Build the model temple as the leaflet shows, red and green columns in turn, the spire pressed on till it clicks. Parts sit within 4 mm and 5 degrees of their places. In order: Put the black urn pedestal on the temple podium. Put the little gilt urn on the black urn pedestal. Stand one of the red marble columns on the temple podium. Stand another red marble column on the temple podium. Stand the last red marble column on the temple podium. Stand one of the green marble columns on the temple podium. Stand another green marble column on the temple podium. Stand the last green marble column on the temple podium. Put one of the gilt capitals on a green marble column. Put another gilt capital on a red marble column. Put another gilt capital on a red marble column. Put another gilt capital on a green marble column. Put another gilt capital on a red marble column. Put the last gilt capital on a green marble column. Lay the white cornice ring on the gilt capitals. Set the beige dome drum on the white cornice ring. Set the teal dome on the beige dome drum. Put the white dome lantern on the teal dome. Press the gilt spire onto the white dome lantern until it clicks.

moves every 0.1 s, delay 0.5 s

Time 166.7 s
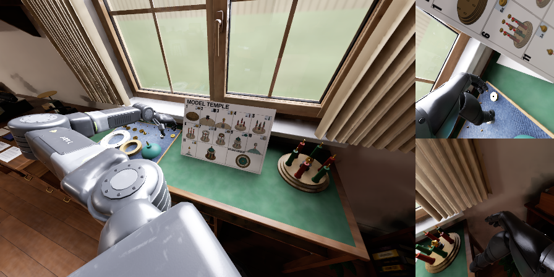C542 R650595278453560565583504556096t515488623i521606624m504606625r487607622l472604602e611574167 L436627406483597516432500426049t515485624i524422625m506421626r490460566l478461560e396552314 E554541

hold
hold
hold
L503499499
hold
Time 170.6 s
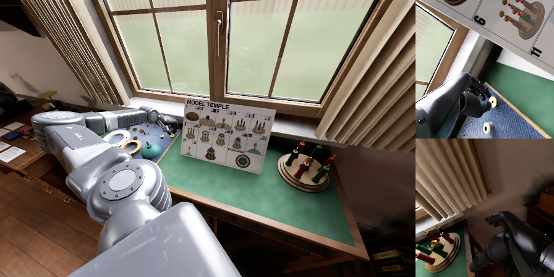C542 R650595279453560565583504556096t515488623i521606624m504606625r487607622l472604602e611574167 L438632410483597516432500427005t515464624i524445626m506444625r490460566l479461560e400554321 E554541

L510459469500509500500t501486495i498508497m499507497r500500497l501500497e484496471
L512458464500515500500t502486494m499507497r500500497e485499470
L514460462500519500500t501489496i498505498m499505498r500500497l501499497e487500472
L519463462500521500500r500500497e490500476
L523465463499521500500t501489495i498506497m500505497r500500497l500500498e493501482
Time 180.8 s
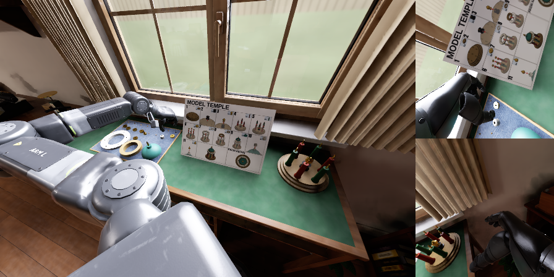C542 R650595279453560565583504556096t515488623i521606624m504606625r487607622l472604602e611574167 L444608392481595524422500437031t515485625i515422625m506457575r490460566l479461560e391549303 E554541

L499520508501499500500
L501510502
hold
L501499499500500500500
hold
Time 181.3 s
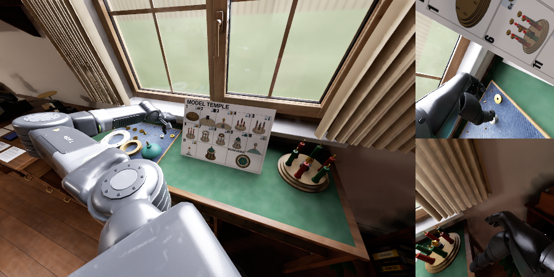C542 R650595279453560565583504556096t515488623i521606624m504606625r487607622l472604602e611574167 L437626408475595518442500419031t515485625i515422625m506457575r490460566l479461560e397552317 E554541

L500498500
hold
hold
hold
hold
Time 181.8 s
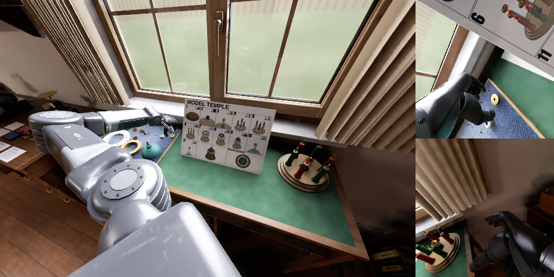C542 R650595278453560565583504556096t515488623i521606624m504606625r487607622l472604602e611574167 L437632410475595518442500418031t515485625i515422625m506457575r490460566l479461560e399553320 E554541

L502499499
L503499498
hold
hold
hold
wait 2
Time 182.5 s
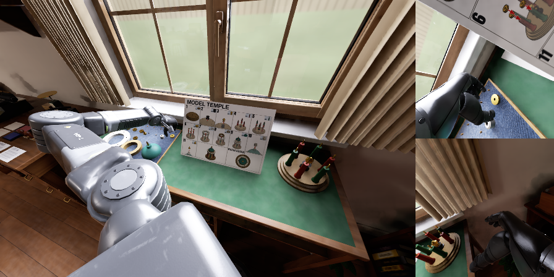C542 R650595279453560565583504556096t515488623i521606624m504606625r487607622l472604602e611574167 L437632410475595518442500418031t515485625i515422625m506457575r490460566l479461560e399553320 E554541

hold
L501507500t500495500i500505500
L502515500
L502518500t500495500i500505500
L501514499t500495500i500505500
L500507499t500496500i500505500
L500502499t499495500i499505500
Lt500495500i500505500
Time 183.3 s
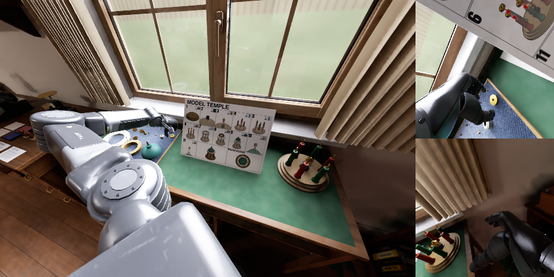C542 R650595279453560565583504556096t515488623i521606624m504606625r487607622l472604602e611574167 L437634410475595518442500418028t515483625i515424625m506457575r490460566l479461560e400553321 E554541

Lt500495500i500505500
Lt500494500i500506500
Lt500494500i500506500
Lt501497499i500503499
L500499499t501492498i501507498m500500499r500500499l500500499
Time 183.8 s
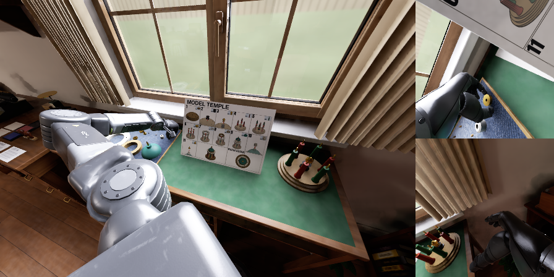C542 R650595279453560565583504556096t515488623i521606624m504606625r487607622l472604602e611574167 L438639410475595518442500418019t515477625i515431626m506457574r490460566l479461560e401554323 E554541

L500497499t502487496i502512496m500500497r500500497l501500497
L500493500t502486496i502513496
L500488500t501492498i501508498m500500497r500500497l501499497
L501485499t500494499i501507499m500500497r500500497l501500497
L501485499m500500497r500500497
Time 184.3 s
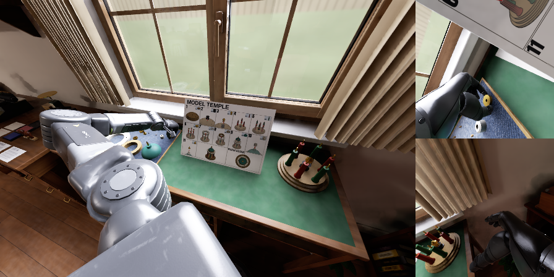C542 R650595279453560565583504556096t515488623i521606624m504606625r487607622l472604602e611574167 L438639410475595518442500418014t514474625i515434626m506457575r490460566l479461560e401554323 E554541

L501488499i501507498m500500497r500500497l500500498
Lm500500497l500499498
hold
Lm500499498r500499499l500499499
hold
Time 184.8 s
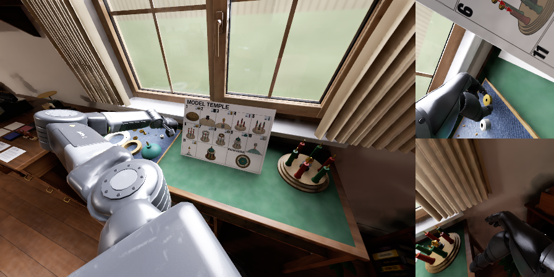C542 R650595279453560565583504556096t515488623i521606624m504606625r487607622l472604602e611574167 L438635410475595518442500418013t515473624i515435626m506457570r490460562l479461556e400553322 E554541

hold
L498490489m500500499r499499499e492501488
L497481479e485499476
L499470468500501500500e481495467
L504463463500504500500
L509460465500510500500t500492498
L514461469499516500500t500490498i501509498m500500499r500499499l500499499e490485474
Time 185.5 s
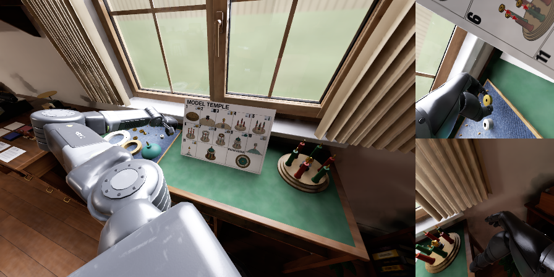C542 R650595279453560565583504556096t515488623i521606624m504606625r487607622l472604602e611574167 L438633410475595518442500418014t515474625i515435625m506455566r490459559l479459553e400553321 E554541

L519462473499520500500t500489497i501510497r500499498e493488479
L522464475499521500500t500488497i501512497m500499498l500499498e494492482
L527467476500521500500t501487496i502513496e497496489
L531470477500521500500t501485496i502515496r500499499e498499494
L536475478499521500500t501486496e500502502
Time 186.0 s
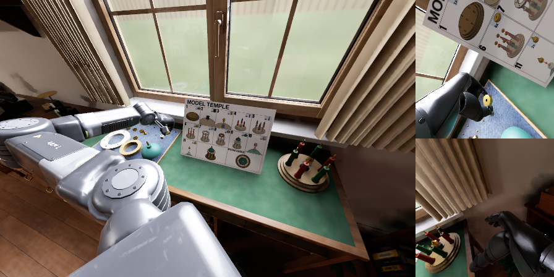C542 R650595279453560565583504556096t515488623i521606624m504606625r487607622l472604602e611574167 L438618396476595520438501422013t515474625i515435625m506456565r490459558l479459553e392549307 E554541

L539479478499521500500
L543484479499521499500
L544488481499521499500
L545491482500520500500t500488497i502513496
L547494482500519500500t500493499i501508498
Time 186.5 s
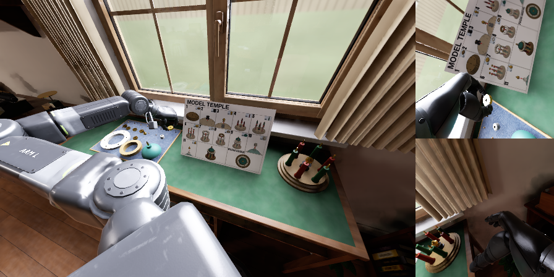C542 R650595279453560565583504556096t515488623i521606624m504606625r487607622l472604602e611574167 L450601383484595527414500448013t515472624i515435625m506455563r490458556l478458551e389546299 E554541

L551497481500515500500t500494499i501507498
L555498481500512499500m500501501r500500501l501501501e518504535
L557499481500509499500m500501502r500501501e523505539
L557499481500509500500e528507542
L557499481500509500500
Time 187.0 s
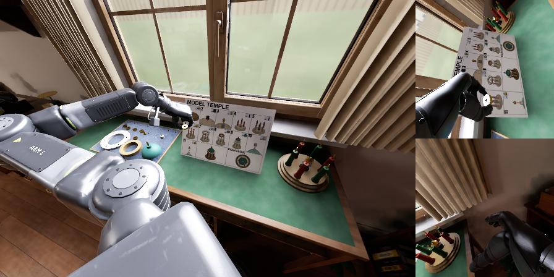C542 R650595279453560565583504556096t515488623i521606624m504606625r487607622l472604602e611574167 L471594373494595531402500482013t515472624i515435626m506455563r490457556l478458551e392547306 E554541

L556500481500509500500
L556500481500509499500
L556500481500509499500
L556499483500509499500
L557499484500509500500l500500501
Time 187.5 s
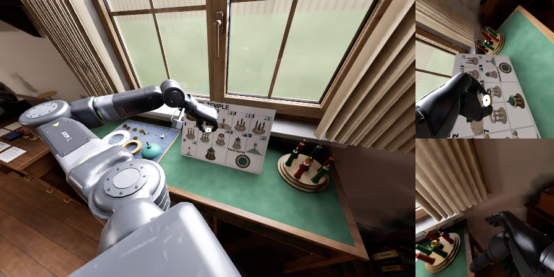C542 R650595279453560565583504556096t515488623i521606624m504606625r487607622l472604602e611574167 L498593364501595531400500503013t514473625i515435625m506456564r490458557l479459552e402549324 E554541

L558500486500509500500r500500501
L557500488500509499500
L558500491500509499500e559506518
L557500493501509500500t500491498i501508498r500500499
L558499495501509499500t500490498i501509498m500499499r500499499l500499499
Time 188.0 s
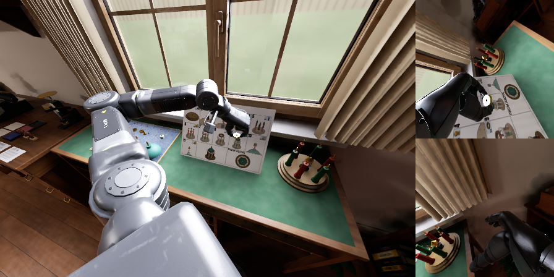C542 R650595279453560565583504556096t515488623i521606624m504606625r487607622l472604602e611574167 L527594354506595530402500519013t514473625i515435625m506456565r490458557l479459552e424553344 E554541

L557500497500509499500t501488497i502511497r500499498
L558500500500509499500t501487497i502512497l500499499
L558500503501508499500t501486496i502514496m500500499
L558500505501509499500t501486496i502515495
L557500506501509499500e557500487
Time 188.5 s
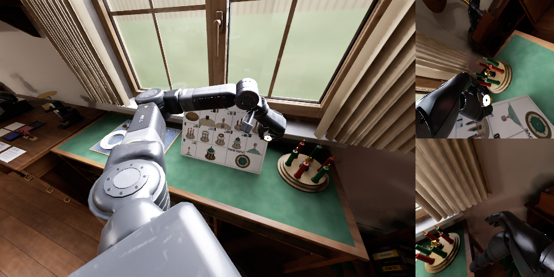C542 R650595279453560565583504556096t515488623i521606624m504606625r487607622l472604602e610574167 L557594349510595528406500535013t514473625i515435625m506456565r490458558l478459553e454557355 E554541

L553501506500508499500e555500483
L549503506500507499500i502514496e552500480
L540506505501505499500
L531508504501502499500
L521510504
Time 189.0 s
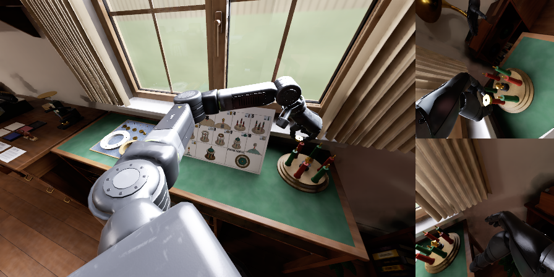C542 R650595278453560565583504556096t515488623i521606624m504606625r487607622l472604602e610574167 L587595349515595526413500549012t514472624i515435625m507455563r490457556l478458551e484560355 E554541

L512514503
L505510502
Lt501490498i502510498r500500499l500500499
Lt500494499i501506499l501500500
L498499500m500500501r500500501
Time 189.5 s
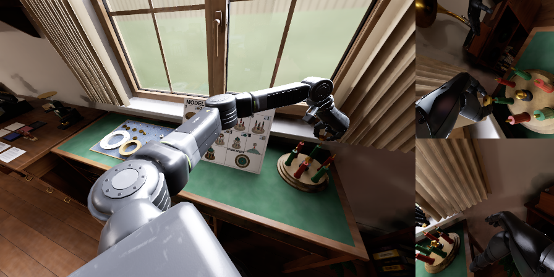C542 R650595278453560565583504556096t515488623i521606624m504606625r487607622l472604602e610574167 L610598351517595524418500558013t514473624i515435625m507455563r490457556l478458551e508560345 E554541

L498499500i501507498l501501501
Lm500500502
hold
L497498500
L496498500
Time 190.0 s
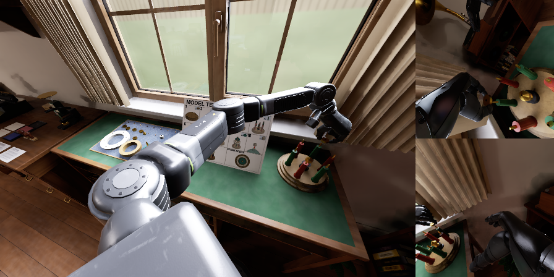C542 R650595278453560565583504556096t515488623i521606624m504606625r487607622l472604602e610574167 L614602352518595525418500558013t514473624i515435626m507455563r490457556l478458551e512562342 E554541

hold
L498499500
hold
L499499500
hold
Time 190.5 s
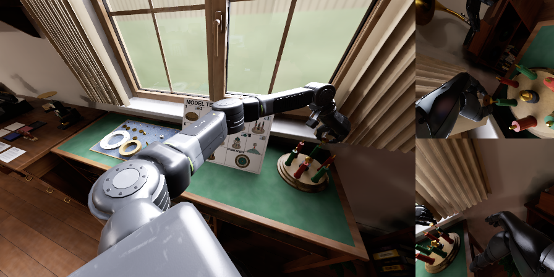C542 R650595278453560565583504556096t515488623i521606624m504606625r487607622l472604602e610574167 L614602352518595525418500558014t514473625i515435625m507455565r490457557l479459552e511562343 E554541

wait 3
L499500500500500499500
L499503501
L498506501501500499500
L499508501t501493498r500501501l500500501
L499510500
L499511500
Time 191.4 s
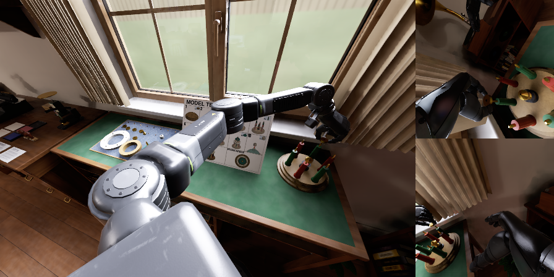C542 R650595278453560565583504556096t515488623i521606624m504606625r487607622l472604602e610574167 L614602352518595525418500558014t514473625i515435625m507455565r490457557l479459552e511562343 E554541

L498510499
L498509500
L498506500
hold
hold
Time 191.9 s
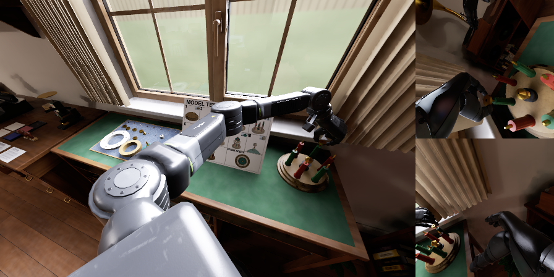C542 R650595278453560565583504556096t515488623i521606624m504606625r487607622l472604602e610574167 L614607353519595526418501558013t515473624i515435625m507455565r490458558l478459553e511564343 E554541

hold
hold
hold
L499498500t500496499i500503499
Lt501500500i500501500
Lt500501500i500499500
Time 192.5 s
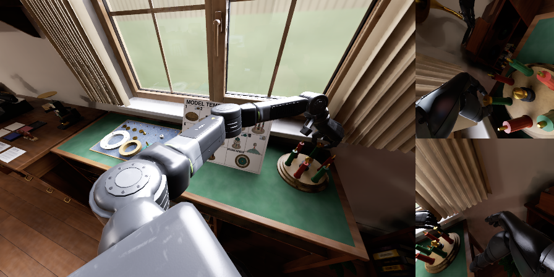C542 R650595278453560565583504556096t515488623i521606624m504606625r487607622l472604602e610574167 L614610353519595526418501558013t515473624i515435625m507455565r490458558l478459553e510566343 E554541

Lt500502500i500498500
Lt499502500i500498500
L499497500t500503500i500497500
L498489499t500505500i500494500m500501503r500500502l500501502
L494480499m500501505r500500503l500501504
L483476497m500501507r500500504e484488511
L473478495m500500506r500500503l500500503e473490516
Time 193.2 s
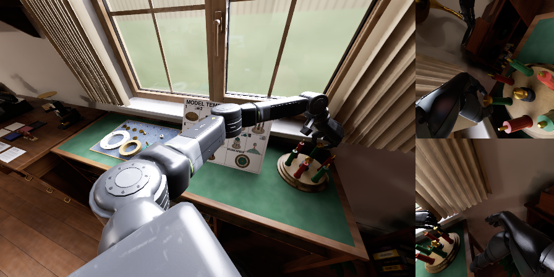C542 R650595278453560565583504556096t515488623i521606624m504606625r487607622l472604602e610574167 L614610353519595526418501558016t515475624i515433625m507455565r490458558l478459553e510566343 E554541

L472484494499499500500e473493515
L477492496r500500502l500500502
L487496498499499500500m500500501
Ll501500501
Lr500501501
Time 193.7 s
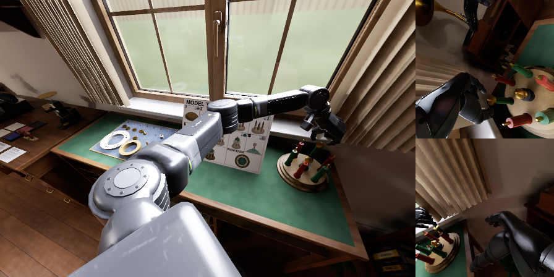C542 R650595278453560565583504556096t515488623i521606624m504606625r487607622l472604602e610574167 L610603352519595526418501558024t515480624i515427625m507456571r490458562l478460556e507564345 E554541

Ll501501501
Lr500501501
Lr500501501 B498504500
B492515500
B485528500
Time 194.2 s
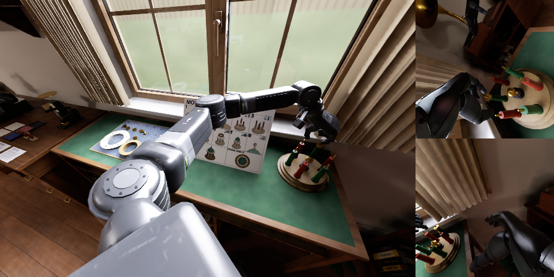C542 R650595278453560565583504556096t515488623i521606624m504606625r487607622l472604602e610574167 L603600351519595525417501556024t515480624i515426625m507456574r490458564l478460559e498562350 E554541

B480535501
B481534501
B486524501
hold
hold
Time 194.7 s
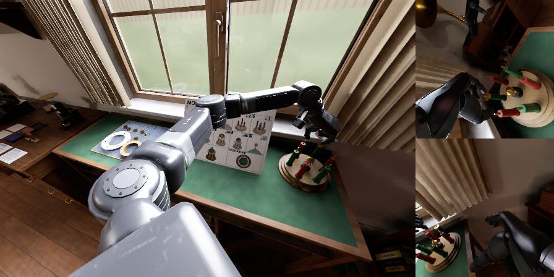C542 R649596279453559565583505556096t515488623i521606624m504606625r487607622l472604602e609574167 L602600351518595525418501557024t515480624i515426625m507456574r490460566l479461560e497562350 E554541

hold
hold
hold
hold
hold
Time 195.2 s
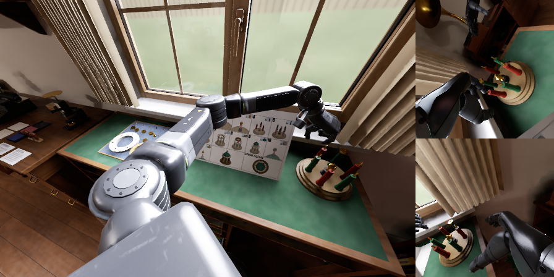C543 R651594278454560565583504556096t515488623i521606624m504606625r487607622l472604602e612574166 L604600350519595525417502556024t515480624i515426625m507456574r490460566l479461560e501562349 E554541

hold
hold
hold
hold
Lt500502501i500496501m500500503
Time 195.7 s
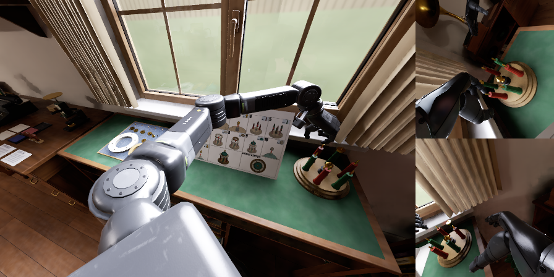C542 R650595278453560565583504556096t515488623i521606624m504606625r487607622l472604602e610574167 L602600351519595525417502556024t515480624i515426625m507456574r490460566l479461560e499562350 E554541

Lt500510502i502487502m499498518
Lt500522501i504478501m498479540
Lt501527499i506477499m499456545
Lt501522497i506481497m501446532
Li505489497m502462513
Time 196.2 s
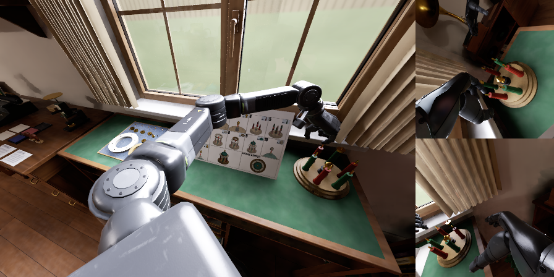C542 R650595278453560565583504556096t515488623i521606624m504606625r487607622l472604602e610574167 L603600350519595525417501556024t515481624i515426626m507456574r490460566l479461560e498562350 E554541

Lm501478501
Lm500489499
L499498499t500499500i500501500m500500499
L495492493t500493502i500506501m500509500
L490483485t500488501i500510500m500512500
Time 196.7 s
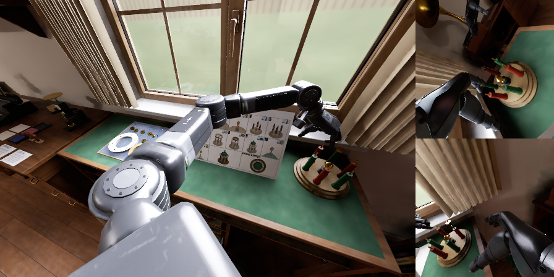C542 R650595278453560565583504556096t515488623i521606624m504606625r487607622l472604602e610574167 L603600350519595525417501556092t515510624i522397625m506410626r490460566l479461560e498562350 E554541

L477475479500499500500t500485501m500512500
L463472478499498500500t500489500m500512500
L450478484497495501500t499490500i500506499m500512500
L443487494495491501500t500488500i500511500m500510500
L440496503494489502500t500490500i500511500m500505500e443496509
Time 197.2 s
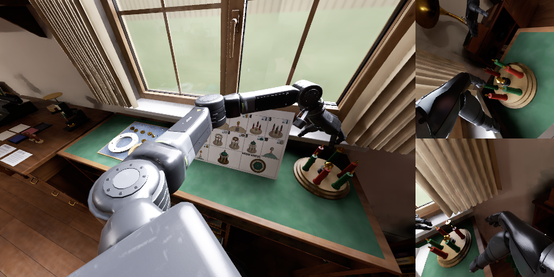C542 R650595278453560565583504556096t515488623i521606624m504606625r487607622l472604602e610574167 L602598349519595525417501556091t515509624i523403627m506403625r490460566l479461560e498561350 E554541

L440500508494489502500t500499500i500499500m500501500e442496505
L440501511494489503500t500495499i500501499m500504499r500500499l500500499e443497500
L439501512494489503500t500499500i500504500m500501500r500500501l501500500e441498496
L440501513495489502500t500497500i500503500m500502500r499500500l500500499e441496491
L440502514495489502500m500499500r500500501l500500501
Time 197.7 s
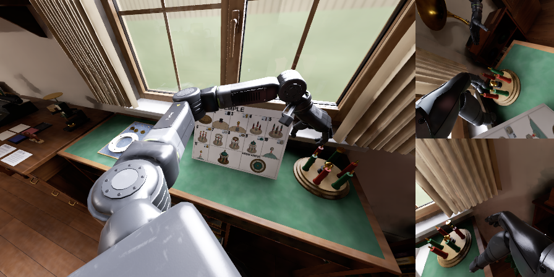C542 R650595278453560565583504556096t515488623i521606624m504606625r487607622l472604602e610574167 L580588341516596523413503549056t515489625i523416626m506420625r490460566l479461560e480558355 E554541

L441501515495489502500i500502500
L441503515494489503500
L442501514494489502500
L441501514494489502500
L441501515495489502500e452493468
